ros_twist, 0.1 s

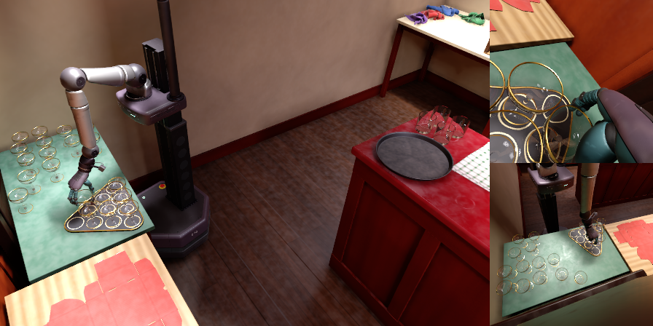R 521 138 111, 1 -1 -100, 98 19 1, 80, tips 15 -1 124, 24 94 126, 6 95 125, -10 43 56, -22 41 51. Base. Camera 893 1605 1483, -53 -53 -66, -71 70 0

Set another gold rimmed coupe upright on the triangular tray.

twist: {linear: {x: 0.000, y: 0.000, z: 0.000}, angular: {x: 0.00, y: 0.00, z: 0.00}}
gripper: {position: 0.066}
thumb: {thumb_x: -0.001, thumb_y: -0.065, thumb_z: -0.004}
index: {index_x: 0.007, index_y: 0.035, index_z: -0.006}
middle: {middle_x: -0.001, middle_y: 0.036, middle_z: 0.001}
ring: {ring_x: 0.000, ring_y: 0.000, ring_z: 0.000}
little: {little_x: 0.000, little_y: 0.000, little_z: 0.000}
cmd_vel: {linear: {x: 0.000, y: 0.000}, angular: {z: 0.00}}
